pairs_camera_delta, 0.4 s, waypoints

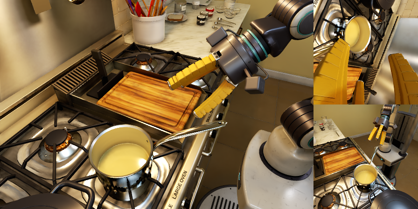R 58 -21 449, -75 54 38, -59 -30 -75, 76. Camera 554, -1 -74 -67

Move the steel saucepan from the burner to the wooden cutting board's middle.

position x=+0 y=+73 z=+72 rotation rx=-1.7 ry=+2.3 rz=+1.0 grip=-1
